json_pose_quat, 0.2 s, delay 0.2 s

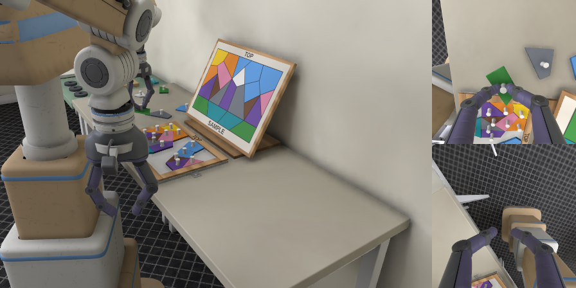R 236 -341 156, 0 0 -100, -100 0 0, 23, tips 0 -20 146, 0 20 146. L 185 344 73, 0 0 -100, 81 59 0, 6, tips 0 11 146, 0 -12 147. Base. Camera 343 -848 528, 7 89 -45, 100 -7 2
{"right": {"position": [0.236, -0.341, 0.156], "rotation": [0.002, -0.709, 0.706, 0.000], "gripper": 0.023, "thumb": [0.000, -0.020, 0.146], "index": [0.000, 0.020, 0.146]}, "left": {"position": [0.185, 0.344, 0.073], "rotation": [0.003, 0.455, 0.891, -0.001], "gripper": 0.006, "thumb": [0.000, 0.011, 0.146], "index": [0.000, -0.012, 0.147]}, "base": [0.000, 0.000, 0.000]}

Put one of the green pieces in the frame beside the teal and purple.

{"right": {"position": [0.237, -0.342, 0.155]}, "left": {"position": [0.178, 0.271, 0.069], "rotation": [0.002, 0.589, 0.808, -0.002], "gripper": 0.000, "thumb": [0.000, 0.007, 0.145], "index": [0.000, -0.007, 0.145]}}
